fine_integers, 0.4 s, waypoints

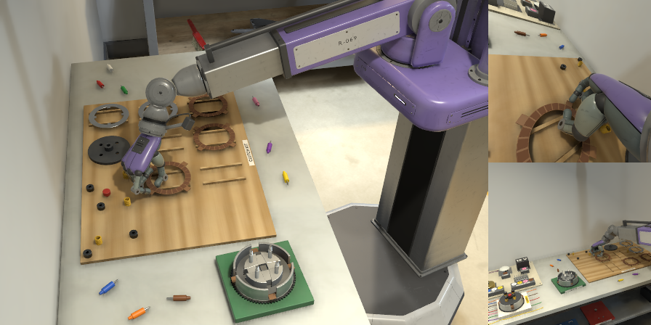R 742 -1 879, -9 19 -98, 90 43 0, 2, tips 19 31 104, 19 63 105, 7 32 70, -8 29 64, -17 31 56. Base. Camera 977 973 1847, -32 -67 -67, -90 43 0
74158,-75,87871,-15717,-25036,-1716,165,1859,3095,10440,1870,6277,10505,662,3243,6977,-752,2877,6433,-1668,3127,5622,0,0,0

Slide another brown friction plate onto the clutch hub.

73653,2331,95976,-17166,-24130,-1840,0,1783,3314,10243,1910,5738,10253,663,3255,6979,-771,2858,6367,-1594,3054,5723,-11,22,2
